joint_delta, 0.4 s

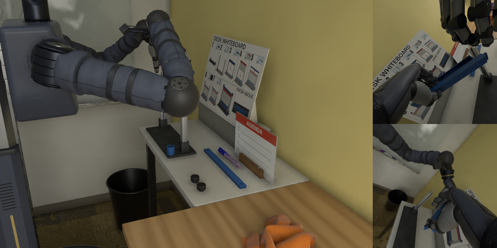R joints 75 42 -54 128 84 -65 13, 410 -11 318, 11 27 -96, 33 90 29, 33, tips 15 23 124, 21 71 126, 4 71 125, -13 72 121, -27 74 110. L joints 57 40 -42 117 62 -71 13, 536 80 259, 21 -18 -96, -65 71 -27, 9, tips 16 -33 124, 22 -57 125, 4 -56 125, -12 -57 121, -27 -55 109. Torso joints 688. Camera 19 -1165 571, 37 85 -36, 92 -40 0

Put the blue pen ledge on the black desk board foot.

R540353470431558478429499t500500500m500499500r500500500l500500500 L515519524466696485302491t502475490i498513495m500508497r500501499l500500500
